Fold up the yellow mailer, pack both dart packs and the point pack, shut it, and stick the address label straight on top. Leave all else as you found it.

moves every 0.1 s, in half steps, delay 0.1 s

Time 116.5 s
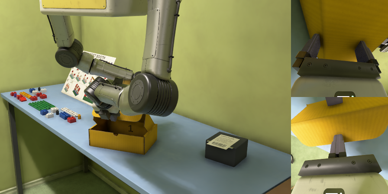C516 R471604548524572566594500466000e503554450 L481614577476570433476429434094e417549601

R504532511508500497500 L496510489519500493500
R504530511509500495500 L497510488519500493500
R502528505511500496500 L495510487521500492500
R501528498510500498500 L496510489521500492500
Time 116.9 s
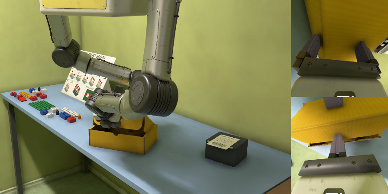C516 R471611549526567570594500466000e503555452 L481615575480580443473440425094e414549601

R500530496 L496512489523500493500
R498530495e506504511 L496512489524500491500
R499520497
hold
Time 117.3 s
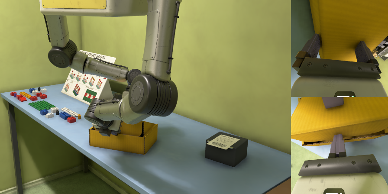C516 R470617547526564572594500466000e504555454 L480616574484589457470454416094e411549600

hold
hold
R497498492 L499508493513502495500
R492494479 L497514492524502491500
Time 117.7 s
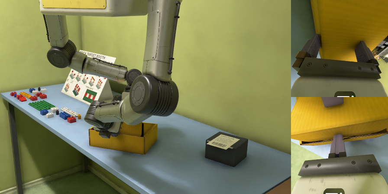C516 R470618547526564572594500466000e504555453 L481617574485591461469458415094e410549600

R486492463 L496514489527502490500
R483490452 L496514494527502490500
R480488444 L498514495527500490500
R480488444 L497514496527500490500
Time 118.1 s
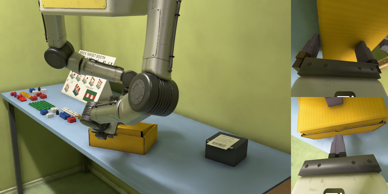C516 R467616537526564572594500466000e503552447 L480619573492597479466478409094e408550598

R482490449 L497514496525500490500
R486492460 L497512496522500490500
R490494475 L497508496516500494500
R494496484 L499508497510500498500
